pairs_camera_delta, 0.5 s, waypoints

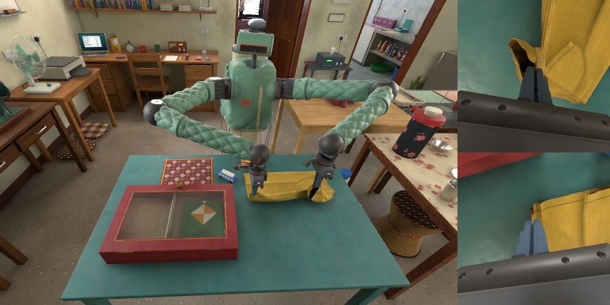R 114 176 967, -2 81 58, -5 -58 81, 2. L 386 137 945, -3 81 58, -1 -58 81, 3. Base. Camera 813, 3 -78 -63

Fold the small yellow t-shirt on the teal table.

R: position x=-1 y=-15 z=+25 rotation rx=-10.8 ry=+0.0 rz=-0.5 grip=-1 | L: position x=-2 y=-26 z=+45 rotation rx=-11.9 ry=-7.8 rz=-7.8 grip=+2 | base forward=+0 left=+0 turn_left=+0.0
